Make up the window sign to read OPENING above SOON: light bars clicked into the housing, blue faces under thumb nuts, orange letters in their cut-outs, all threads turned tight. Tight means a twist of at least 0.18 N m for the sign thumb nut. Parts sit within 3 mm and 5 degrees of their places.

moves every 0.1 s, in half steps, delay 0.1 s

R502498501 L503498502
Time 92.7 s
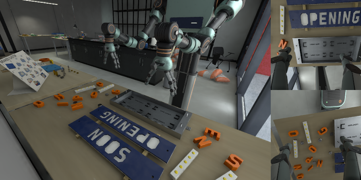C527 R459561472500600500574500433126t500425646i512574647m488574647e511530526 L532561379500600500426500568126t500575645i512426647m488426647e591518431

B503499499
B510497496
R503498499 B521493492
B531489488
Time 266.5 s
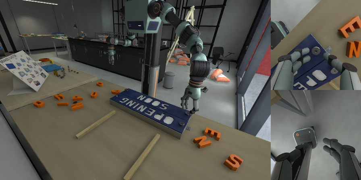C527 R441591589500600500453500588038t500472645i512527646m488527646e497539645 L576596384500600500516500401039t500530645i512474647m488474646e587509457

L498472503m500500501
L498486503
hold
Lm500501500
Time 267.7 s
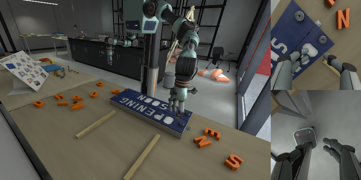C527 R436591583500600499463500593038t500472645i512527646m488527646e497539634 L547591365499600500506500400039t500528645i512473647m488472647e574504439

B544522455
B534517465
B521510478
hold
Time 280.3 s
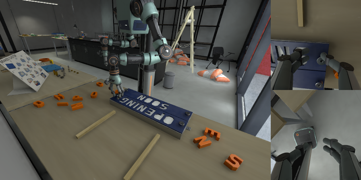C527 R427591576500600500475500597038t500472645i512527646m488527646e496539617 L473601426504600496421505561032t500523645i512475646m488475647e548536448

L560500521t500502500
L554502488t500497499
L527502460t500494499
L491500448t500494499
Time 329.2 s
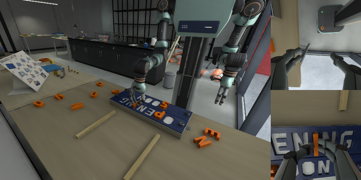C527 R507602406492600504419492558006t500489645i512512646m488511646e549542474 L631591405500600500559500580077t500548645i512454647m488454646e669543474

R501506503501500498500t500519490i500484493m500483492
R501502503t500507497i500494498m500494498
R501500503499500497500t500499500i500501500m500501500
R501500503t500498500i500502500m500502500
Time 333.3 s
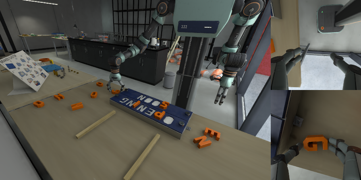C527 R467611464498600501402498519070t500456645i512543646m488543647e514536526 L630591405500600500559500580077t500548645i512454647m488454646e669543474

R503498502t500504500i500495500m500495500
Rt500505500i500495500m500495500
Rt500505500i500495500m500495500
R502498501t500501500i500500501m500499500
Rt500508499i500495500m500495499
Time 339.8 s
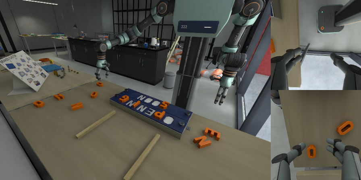C527 R436592486499600498442498418055t500463645i512536646m488536646e494511537 L630591405500600500559500580077t500548645i512454647m488454646e669543474

R457536560
R480532530
R494520513
hold
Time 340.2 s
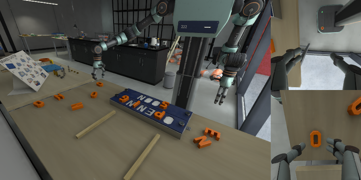C527 R428599497499600498443498418055t500463645i512536646m488536646e494513534 L630591405500600500559500580077t500548645i512454647m488454646e669543474

R503498499
hold
R503500499
R503506499
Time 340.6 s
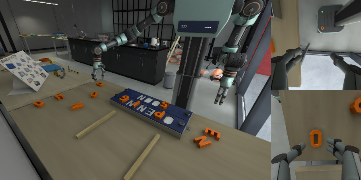C527 R428600497499600498443498418055t500463645i512536646m488536646e494514534 L631591405500600500559500580077t500548645i512454647m488454646e669543474

R503514499
R503524499499502502500
R503530499
R503532499500502500500
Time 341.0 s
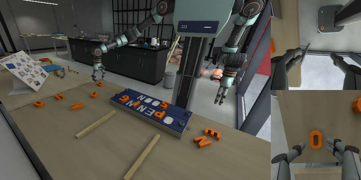C527 R428604497499600498442497418055t500463645i512536646m488536646e495516532 L630591405500600500559500580077t500548645i512454647m488454646e669543474

R501530498
R501522498
R503514499
hold
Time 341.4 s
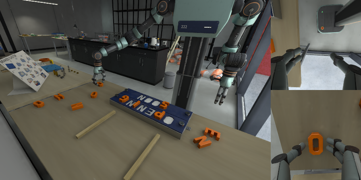C527 R427611497499600498442497419055t500463645i512536646m488536646e496520526 L630591405500600500559500580077t500548645i512454647m488454646e669543474

R502498501
hold
hold
hold
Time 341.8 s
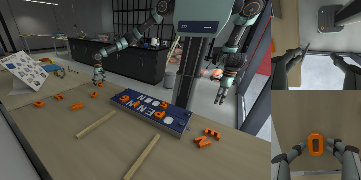C527 R427612497499600498442497419055t500463645i512536646m488536646e496520525 L630591405500600500559500580077t500548645i512454647m488454646e669543474

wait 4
Rt500505500i500495500m500495500
hold
R503496502t500505500i500495500
Rt500505500i500495500m500495500
Rt500505500i500495500m500495500
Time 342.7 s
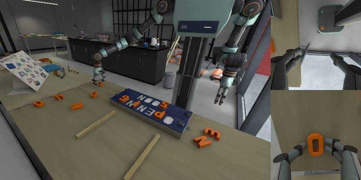C527 R427612497499600498442497419046t500468645i512531647m488531646e496520525 L630591405500600500559500580077t500548645i512454647m488454646e669543474

Rt500505500i500495500
Rt500505500i500495500m500496500
Rt500499500i500499500m500495500
Rt500504499i500497499m500497499
Rt500512497i500492498m500493498
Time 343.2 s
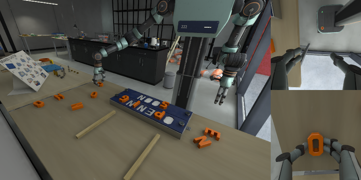C527 R427611497499600498442497419038t500471646i512527647m488526647e496520525 L630591405500600500559500580077t500548645i512454647m488454646e669543474

Rt500520493i500487496m500488496
R502494501t500520493i500485496m500486496
R502474501t500520493i500484496m500485496
R502450501
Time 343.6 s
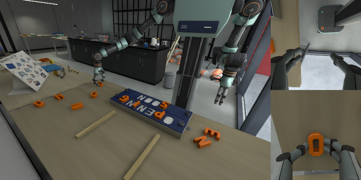C527 R427611497499600498442497419035t500474645i512526646m488526646e496520525 L630591405500600500559500580077t500548645i512454647m488454646e669543474

R502424501501500503500
R504412501
R504428501
R504454501
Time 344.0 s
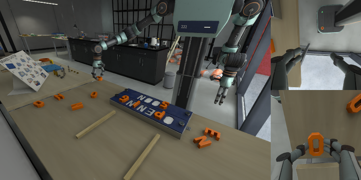C527 R427594497497600498442497419035t500474645i512526646m488526646e493509538 L631591405500600500559500580077t500548645i512454647m488454646e669543474

R503476499
hold
hold
hold
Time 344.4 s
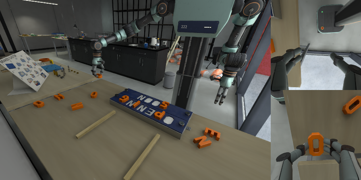C527 R427591497498600498441497419035t500474645i512526646m488526646e492507539 L630591405500600500559500580077t500548645i512454647m488454646e669543474

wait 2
B499499504
B495495516
B489490532
B484486547
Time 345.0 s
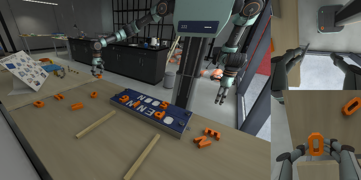C527 R427591492498600498444497417035t500474645i512526646m488526646e489507536 L633592407500600500557500582077t500548645i512454647m488454646e669543479

B480482558
B478480564
R503498502 B478479566
B479480565
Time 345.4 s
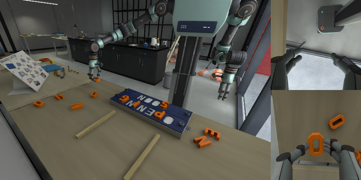C527 R426591474498600498457497410035t500474645i512526646m488526646e482507527 L643591421500600500544500590077t500548645i512454647m488454646e668543496

B481482559
B485487545
B490491531
B496496515
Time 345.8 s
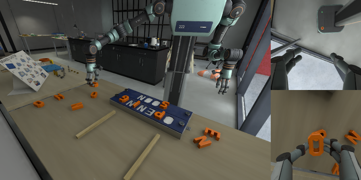C527 R429592453499600497474497404035t500474645i512526646m488526646e475507515 L652591438500600500527500596077t500548645i512454647m488454646e664543516

hold
hold
hold
hold
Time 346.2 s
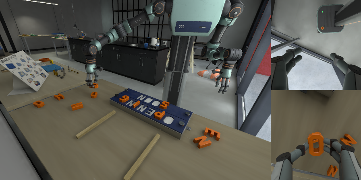C527 R430591449499600497476497403035t500474645i512526646m488526646e474507513 L653591440500600500525500597077t500548645i512454647m488454646e663543519

hold
hold
hold
hold
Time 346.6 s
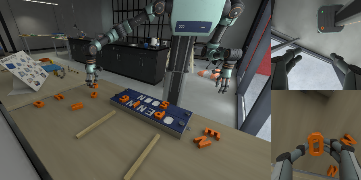C527 R430592449499600497476497403035t500474645i512526646m488526646e474507513 L653591441500600500525500597077t500548645i512454647m488454646e663543519

hold
R528496495500492500500
R555496489500482500500
R585498480500470500500
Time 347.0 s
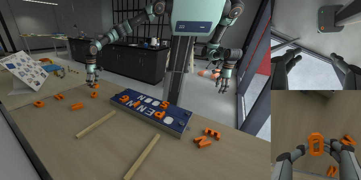C527 R434592448499600497480497402035t500474645i512526646m488526646e474506514 L653591440500600500525500597077t500548645i512454647m488454646e663543519

R610498472500462500500
R618496471500460500500
R621496470500458500500
R621498470501458498500
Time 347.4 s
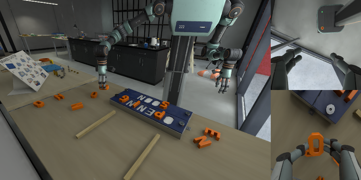C527 R457591442499600497508497400035t500474645i512526646m488526646e478511517 L653591440500600500525500597077t500548645i512454647m488454646e663543519

R618496468501460498500
R618496468498458499500
R619498469498458499500
R619498469500460500500
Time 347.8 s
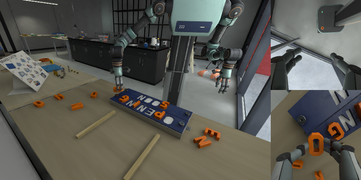C527 R479591436500600497535497406035t500474645i512526646m488526646e486523516 L653591440500600500525500597077t500548645i512454647m488454646e662543519

R620496468500460500500
R619496469501458498500
R615498471501460498500
R613498472500462500500
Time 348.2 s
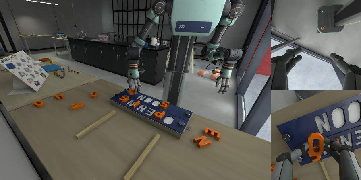C527 R505591429502600498562497422035t500474645i512526646m488526646e508540509 L653591440500600500525500597077t500548645i512454647m488454646e662543519

R606500475500466500500
R574506482500478500500
R536512493
R513510499
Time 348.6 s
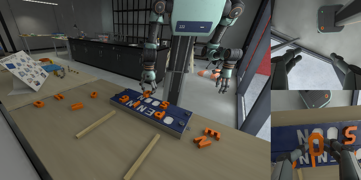C527 R527592422502600498579497439035t500474645i512526646m488526646e535549501 L653591440500600500525500597077t500548645i512454647m488454646e662543519

hold
hold
hold
hold
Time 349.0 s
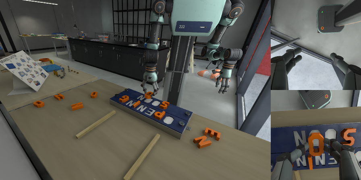C527 R527594422502600498579497439035t500474645i512526646m488526646e536549501 L653591440500600500525500597077t500548645i512454647m488454646e662543519

hold
R499498504
hold
hold
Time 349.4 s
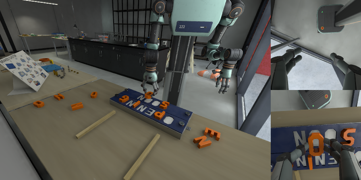C527 R527594422502600498579497439035t500474645i512526646m488526646e536549501 L653591440500600500525500597077t500548645i512454647m488454646e662543519

hold
hold
R502522501500498500500t500525490i500478492m500479493
R502542501501496498500t500527489i500477492m500478493
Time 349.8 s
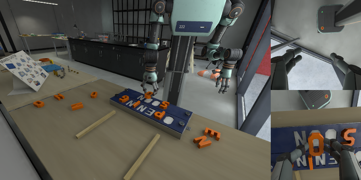C527 R527594422502600498579497439035t500474645i512526646m488526646e536549501 L653591440500600500525500597077t500548645i512454647m488454646e662543519

R501538503
R501522503t500528489i500477492
R501516506
R501516506
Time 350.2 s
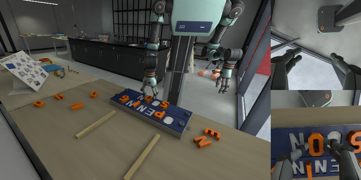C527 R527602423503600499580497440034t500475645i512526646m488526646e536549502 L653591440500600500525500597077t500548645i512454647m488454646e662543519

R499512504
hold
hold
R501508503t500521493i500482495m500483495
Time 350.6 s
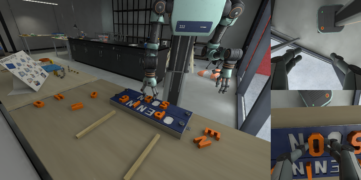C527 R527602423503600498580496440034t500475645i512526646m488526646e536549502 L653591441500600500525500597077t500548645i512454647m488454646e662543519

R501504503t500507498i500494499m500494499
R501502503t500499500i500501500m500501500
Rt500498500i500502500m500502500
R501498503t500497500i500503500m500503500
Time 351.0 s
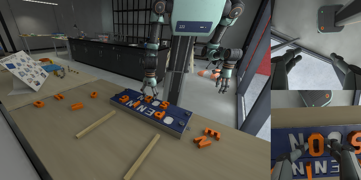C527 R527602423503600499580497440037t500473645i512527646m488527646e536549502 L653591440500600500525500597077t500548645i512454647m488454646e662543519

R499488502499500502500t500496500i500504500m500504500
R496466502t500487500i500512500m500512500
R484448506502504501500t500480500i500519500m500519500
R440450518502516501500i500516500m500516500
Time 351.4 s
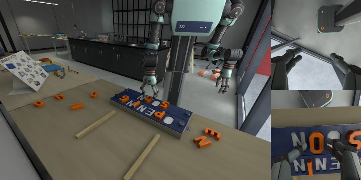C527 R526596423502600499580497439061t500461645i512539647m488539647e534549502 L653591440500600500525500597077t500548645i512454647m488454646e662543519

R396466529500526500500t500490500
R375484536500530500500
R369494537500532500500
R372498540500534500500
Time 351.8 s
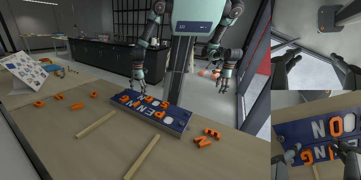C527 R505592429502600499567498426079t500451645i512548647m488548646e512542507 L653591440500600500525500597077t500548645i512454647m488454646e662543519

R372496540500534500500
R375496536500532500500
R373496535499532502500
R375498536501532503500
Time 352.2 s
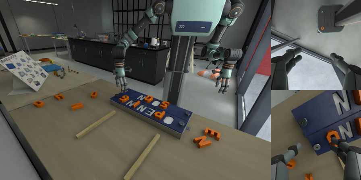C527 R476592437501600499546498411080t500451645i512548647m488548646e487524515 L653591440500600500525500597077t500548645i512454647m488454646e662543519

R375498536502532501500
R373498535500532500500
R375502536499532502500
R381516534501532503500
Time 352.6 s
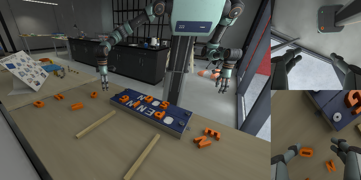C527 R448592445501600499524499403080t500451645i512548647m488548646e476510516 L653591440500600500525500597077t500548645i512454647m488454646e662543519

R392530531501530503500
R432538522502522501500
R468534512502512501500
R489522505
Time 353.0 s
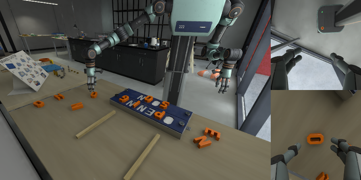C527 R429599450501600499504499400080t500451645i512548647m488548646e477512508 L653591440500600500525500597077t500548645i512454647m488454646e663543519

R501506503499502502500
hold
hold
hold
